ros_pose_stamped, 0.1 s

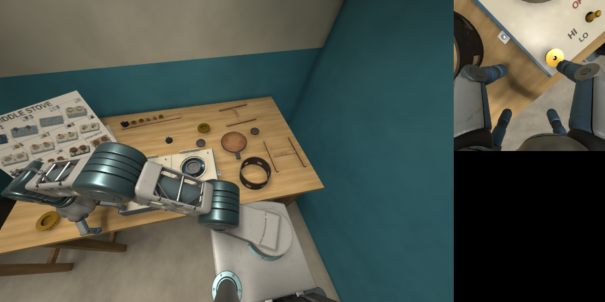R 251 598 74, 0 -1 -100, -100 -1 0, 110, tips 0 -65 157, 76 0 156, 0 64 157, -65 0 157. Base. Head -11 55. Camera 9 150 706, 56 -11 -82, -18 -98 0
pose: {position: {x: 0.2507, y: 0.5983, z: 0.0736}, orientation: {x: 0.711, y: -0.704, z: 0.004, w: 0.006}}
gripper: {position: 0.1105}
thumb: {thumb_x: 0.0000, thumb_y: -0.0650, thumb_z: 0.1573}
index: {index_x: 0.0756, index_y: 0.0000, index_z: 0.1565}
middle: {middle_x: 0.0000, middle_y: 0.0644, middle_z: 0.1572}
ring: {ring_x: -0.0647, ring_y: 0.0000, ring_z: 0.1574}
base: {forward: 0.0000, left: 0.0000, turn_left: 0.000}
head: {pan: -0.186, tilt: 0.961}

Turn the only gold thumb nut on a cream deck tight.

pose: {position: {x: 0.2768, y: 0.6029, z: 0.0743}, orientation: {x: 0.711, y: -0.703, z: 0.002, w: 0.002}}
gripper: {position: 0.1106}
thumb: {thumb_x: 0.0000, thumb_y: -0.0648, thumb_z: 0.1573}
index: {index_x: 0.0596, index_y: 0.0000, index_z: 0.1575}
middle: {middle_x: 0.0000, middle_y: 0.0648, middle_z: 0.1572}
ring: {ring_x: -0.0646, ring_y: 0.0000, ring_z: 0.1574}
base: {forward: -0.0001, left: 0.0000, turn_left: 0.001}
